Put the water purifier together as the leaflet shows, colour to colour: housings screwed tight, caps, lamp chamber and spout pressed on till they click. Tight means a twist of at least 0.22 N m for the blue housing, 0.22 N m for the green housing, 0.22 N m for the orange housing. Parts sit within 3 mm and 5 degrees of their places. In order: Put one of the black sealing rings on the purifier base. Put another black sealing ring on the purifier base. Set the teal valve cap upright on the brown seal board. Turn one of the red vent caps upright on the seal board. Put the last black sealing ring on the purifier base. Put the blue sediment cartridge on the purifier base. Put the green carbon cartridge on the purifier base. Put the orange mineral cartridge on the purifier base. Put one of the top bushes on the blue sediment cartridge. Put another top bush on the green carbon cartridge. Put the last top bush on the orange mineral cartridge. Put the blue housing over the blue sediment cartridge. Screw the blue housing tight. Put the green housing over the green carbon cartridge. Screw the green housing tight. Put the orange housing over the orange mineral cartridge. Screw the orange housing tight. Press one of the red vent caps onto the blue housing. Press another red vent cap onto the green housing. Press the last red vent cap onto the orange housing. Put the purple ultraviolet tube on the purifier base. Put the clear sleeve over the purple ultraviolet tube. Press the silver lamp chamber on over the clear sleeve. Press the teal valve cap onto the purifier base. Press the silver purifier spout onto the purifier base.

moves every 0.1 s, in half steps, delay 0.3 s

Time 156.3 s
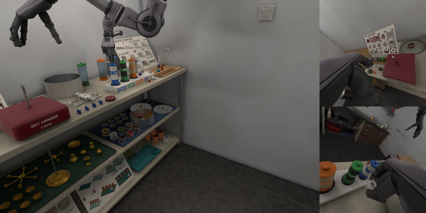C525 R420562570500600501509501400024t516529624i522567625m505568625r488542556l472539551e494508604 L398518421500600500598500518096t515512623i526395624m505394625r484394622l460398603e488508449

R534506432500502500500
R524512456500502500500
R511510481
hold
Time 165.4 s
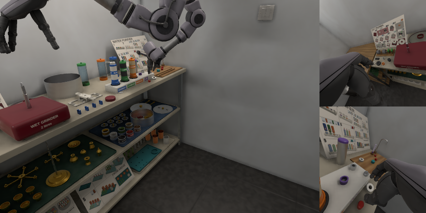C525 R481590592482596522539487591046t515517624i523577626m505578626r489540566l473538559e549506555 L411518389500600500598500518096t515512623i526395624m505394625r484394622l460398603e501508416

R506514507498516504500
hold
hold
hold
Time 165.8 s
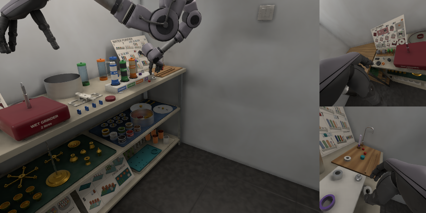C525 R485595598481595523566494575046t515517624i523577626m505578626r489540566l473538559e545507560 L411518389500600500598500518096t515512623i526395624m505394625r484394622l460398603e501508416

R498518499496500498500
R497536501494500499500
R497540501
R500532500t500502500i500497500m500498500
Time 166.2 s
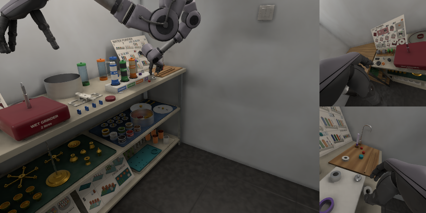C525 R486596599482595524567495574046t515517624i523577626m505578626r489540566l473538559e544507560 L411518389500600500598500518096t515512623i526395624m505394625r484394622l460398603e501508416

R501522498t500505500i500495500m500494500
R500514500i500497499m500497499
Rt500501500i500498500m500499500
Rt500501500i500499500m500499500
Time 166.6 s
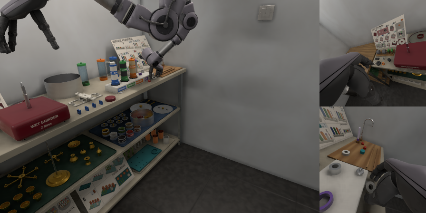C525 R485603599482596521567496574043t515517624i523576626m505577626r489540566l473538559e540509559 L411518389500600500598500518096t515512623i526395624m505394625r484394622l460398603e501508416

Rt500503500i500498500m500497500
Rt500501500m500499500
Rt500503500i500496500m500496500
Rt500505500i499493500m500494500
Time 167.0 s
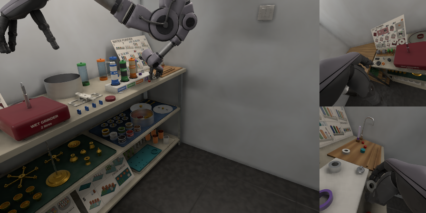C525 R485604599482596521567496574037t515521624i523573625m505573625r489540566l473538559e539509558 L411518389500600500598500518096t515512623i526395624m505394625r484394622l460398603e501508416

Rt500509500i499490500m500490500
Rt500510500i500495500m500495500
Rt500501500i500499500m500499500
Rt501505498i500497498m500498498r500500499l500500499
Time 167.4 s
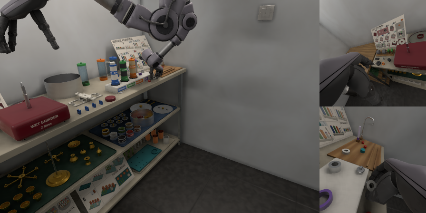C525 R485604599482596521567496574028t515525624i522567625m505568625r489540566l473538559e539509558 L411518389500600500598500518096t515512623i526395624m505394625r484394622l460398603e501508416

Rt501510497i500495498m500496498r500500497l500500497
Rt501512497i500494498m500495498
Rr500500497
Rt501512497i499494499m500495498r500500497l500500498
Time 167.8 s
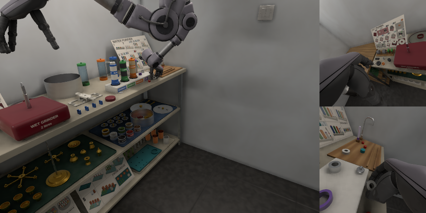C525 R485604599482596521567496574025t515525625i522566625m505566625r489540565l473538559e539509558 L411518389500600500598500518096t515512623i526395624m505394625r484394622l460398603e501508416

R500498500l500500498
R499484497500498500500r500500497l500500498
R499460493499494497500m500494498r500501497l500501498
R497436486499490497500
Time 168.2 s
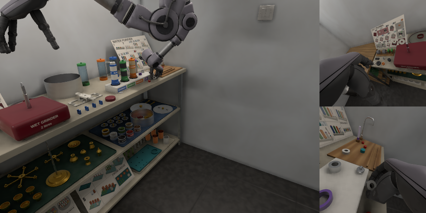C525 R485604599482596521567496574024t515526624i522566625m505566625r489540561l473538556e539509558 L411518389500600500598500518096t515512623i526395624m505394625r484394622l460398603e501508416

R494416473497486497500r500501498l500501498
R490402463498484495500
R488398458498482495500
R485396454498480495500r500501499l500501498
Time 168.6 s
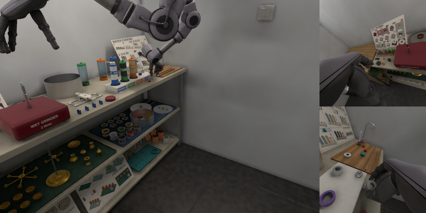C525 R485595596482596520563496577024t515527624i522566626m505566625r488541558l473539553e544507560 L411518389500600500598500518096t515512623i526395624m505394625r484394622l460398603e501508416

R484398452496480494500
R469406450496482494500
R448416449495482496500
R426438449495480496500
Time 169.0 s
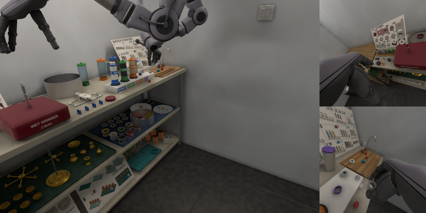C525 R483573587483597515552495585024t515527624i522566626m505566625r488542557l472540551e554503559 L411518389500600500598500518096t515512623i526395624m505394625r484394622l460398603e501508416

R408462451495480496500
R397482456495482496500
R392494458497482497500
R397500460497482497500
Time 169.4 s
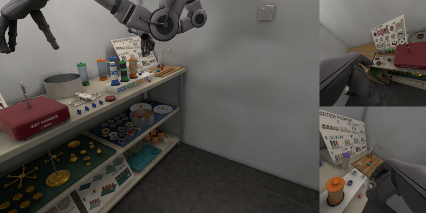C525 R471558577485598510540497592024t515527624i522566626m505566625r488542556l472540551e551506552 L411518389500600500598500518096t515512623i526395624m505394625r484394622l460398603e501508416

R400502463495482496500
R417504471494486498500
R441510479496490498500
R467512486498492499500
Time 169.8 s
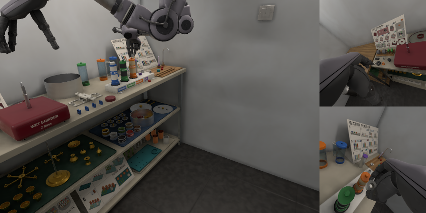C525 R449557568488599505528498596024t515527624i522566625m505566625r488542556l472540551e532514542 L411518389500600500598500518096t515512623i526395624m505394625r484394622l460398603e501508417

hold
R498500499
hold
hold
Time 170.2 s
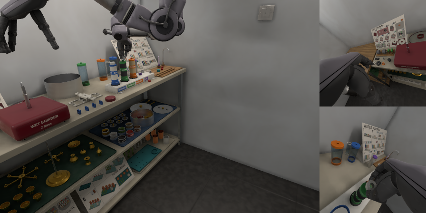C525 R438558564489599502521500598024t515527624i522566625m505566625r488542556l472540551e520515538 L411518389500600500598500518096t515512623i526395624m505394625r484394622l460398603e501508417

hold
hold
R499500502
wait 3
R500506500
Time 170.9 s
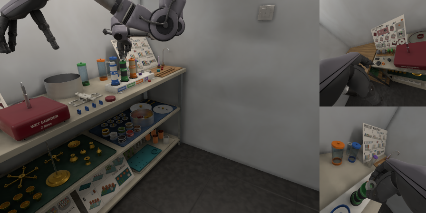C525 R438558564489599502521500598024t515527624i522566625m505566625r488542556l472540551e520515538 L411518389500600500598500518096t515512623i526395624m505394625r484394622l460398603e501508416

R499512497
R499516497
R498516499
R500514500
R500510500
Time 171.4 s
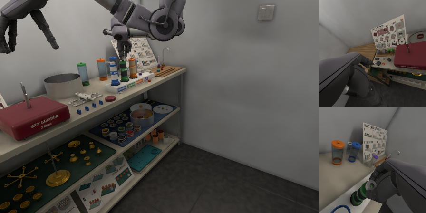C525 R438560564489599502521500598024t515527624i522566625m505566625r488542556l472540551e520515538 L411518389500600500598500518096t515512623i526395624m505394625r484394622l460398603e501508416

Rt502511497i499493498r500501499
hold
hold
Rt501506499i500497499m500497499
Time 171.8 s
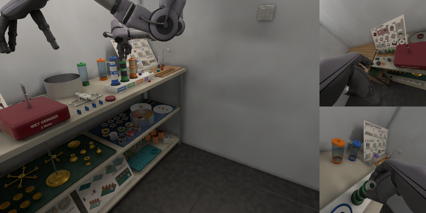C525 R438562563489599502521500598024t515527624i522566625m505566625r488542556l472540551e520515537 L411518389500600500598500518096t515512623i526395624m505394625r484394622l460398603e501508416

Rt499500500i500501500m500500501r500499501
Rm500501500
Rt500499500i500501500
Ri500501500m500502500
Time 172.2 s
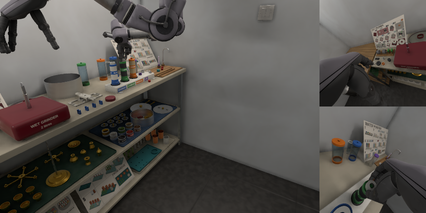C525 R438562564489599502521500598024t515526624i522565625m505566625r488543556l472540551e520515537 L411518389500600500598500518096t515512623i526395624m505394625r484394622l460398603e501508416

Rt500499500i500502500m500502500
Rt500496500i500505500m500506500
Rt500492500i501509500m500511500r500499504l500499504
Rt500493500r500498506l501498506
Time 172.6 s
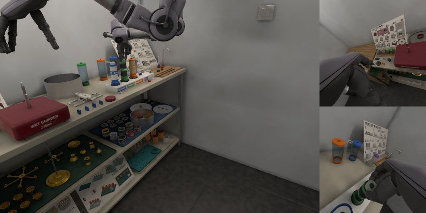C525 R438562563489599502521500598027t515524624i522567625m505567625r488542557l472540551e520515537 L411518389500600500598500518096t515512623i526395624m505394625r484394622l460398603e501508416

Rt500497500m500504500r500498506l501498507
Rr500499505
Rr500500504l500500503
R501488503
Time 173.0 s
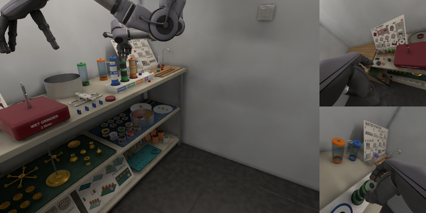C525 R438563563489599502521500598043t515518624i523575625m505576625r489541560l473539554e520515537 L411518389500600500598500518096t515512623i526395624m505394625r484394622l460398603e501508416

R503466508l500500501
R513454530501498498500
R527460564500498496500
R539478591500496496500t500499500i500501500m500501501
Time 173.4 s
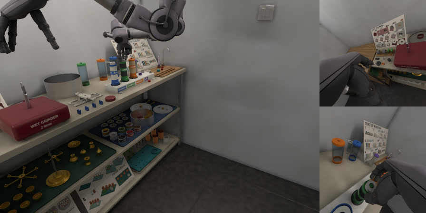C525 R438562564488599502521500598044t515518624i523576625m505577625r489540566l473538559e520515538 L411518389500600500598500518096t515512623i526395624m505394625r484394622l460398603e501508416

R543498601500496496500
R542518599500496496500
R539534595500496496500t500499500
R540546594500496496500
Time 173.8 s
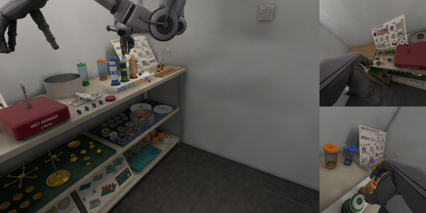C525 R443554575490599502519500598044t515518624i523577625m505577625r489540566l473538559e524514552 L411518389500600500598500518096t515512623i526395624m505394625r484394622l460398603e501508416

R539554591499496497500
R539558591499496497500
R539558591500496496500
R539558587500496496500
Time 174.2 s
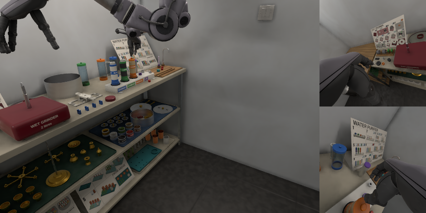C525 R451561595493600501516500599046t515517624i523577625m505578626r489540566l473538559e532504576 L411518389500600500598500518096t515512623i526395624m505394625r484394622l460398603e501508416

R539558587501496498500
R538558588501496498500
R538558588500496496500
R535558585500496496500
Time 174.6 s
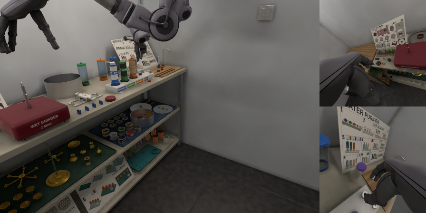C525 R459573614496600500513500599046t515516624i523577625m505578626r489540566l473538559e535495589 L411518389500600500598500518096t515512623i526395624m505394625r484394622l460398603e501508416

R532554577501496498500
R529552565501496498500
R519542543
R511530520501498498500
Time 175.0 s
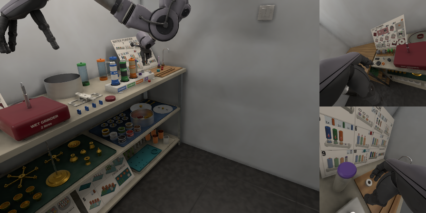C525 R467585632499600500510500599046t515516624i523577625m505578626r489540566l473538559e533493592 L411518389500600500598500518096t515512623i526395624m505394625r484394622l460398603e501508416

R504514506
R500504500
hold
hold
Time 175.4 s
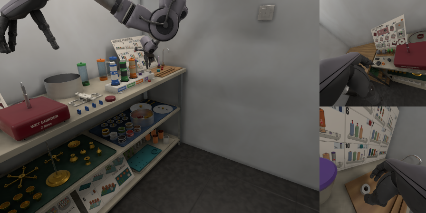C525 R472594643500600500508500600046t515516624i523577625m505578626r489540566l473538559e529496590 L411518389500600500598500518096t515512623i526395624m505394625r484394622l460398603e501508416

hold
R499516502
R499532502
R499538497
